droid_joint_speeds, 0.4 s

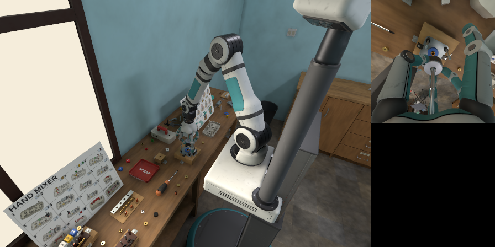R joints 20 27 129 0 25 96, 432 -134 131, -1 0 -100, -45 -90 0, 39, tips 0 -27 146, 89 -29 145, 16 23 146, -16 22 147, -89 -29 145. Torso joints 742. Base. Camera -15 674 958, 40 -69 -60, -86 -51 2

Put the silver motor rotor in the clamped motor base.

[0.00, 0.05, 0.00, -0.01, -0.06, 0.01, 0.85, 0.000, 0.000, 0.000, 0.000, 0.000, 0.000, 0.000, 0.000, 0.000, 0.000, -0.002, -0.002, 0.000, 0.000, 0.000, 0.000, 0.000, 0.000, 0.000]
